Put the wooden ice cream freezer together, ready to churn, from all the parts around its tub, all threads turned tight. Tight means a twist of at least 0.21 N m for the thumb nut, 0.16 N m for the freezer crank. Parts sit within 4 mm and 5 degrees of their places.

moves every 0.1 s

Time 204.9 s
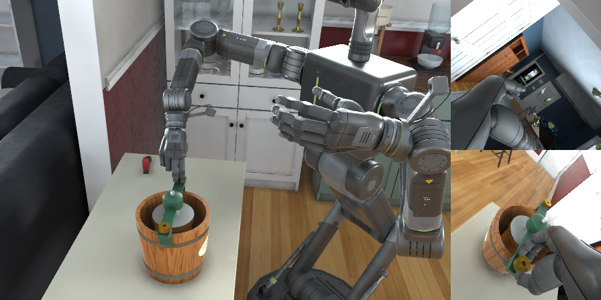C530 R477685523500600500494500400022t514529624i524567625m506565625r490540563l479539557e491608618 L538575416426484566565511575096t515512623i521394624m504394625r487393622l472396602e614656428

R502499501500527500500t502506499i499495499m500496499r500500497e501512507
R502498501500528500500t502507499m500495499l500501498e500515506
R501498501500527500500t503509498i499494499r500501497l500500498
R501499501500525500500t503510498m500494498l500500498
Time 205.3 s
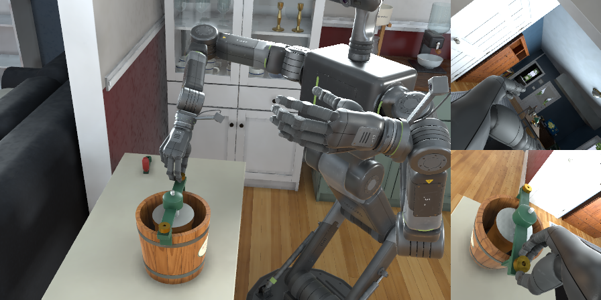C530 R477684523500600500458500409021t514529624i524567625m506565625r490541560l479540554e491613621 L538575416426484566565511575096t515512623i521394624m504394625r487393622l472396602e614656428

R501499500500525500500r500501497l500501498
R501499500500527500500t503509498m500495498l500501498
R501499500500527500500t503510498m500494498r500501498
R501499500500527500500t503510497l500501499
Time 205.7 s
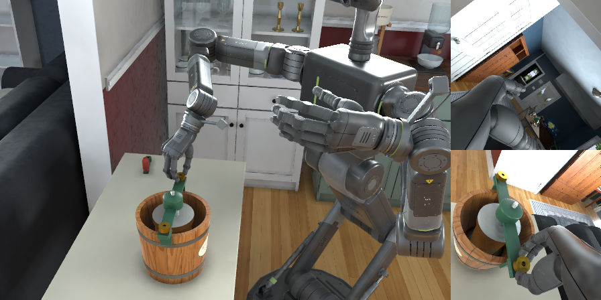C530 R477684523500600500429500430021t514529624i524566625m506564625r490542557l478541552e490615617 L539575416426484566565511575096t515512623i521394624m504394625r487393622l472396602e614656428

R502499500500528500500t503509498i499495499m500496498r500501499e493499479
R502499500500528500500t504510497m500495498r500501499 Le500500499
R502498500501528500500t505511497e494501474
R501498500500523500500
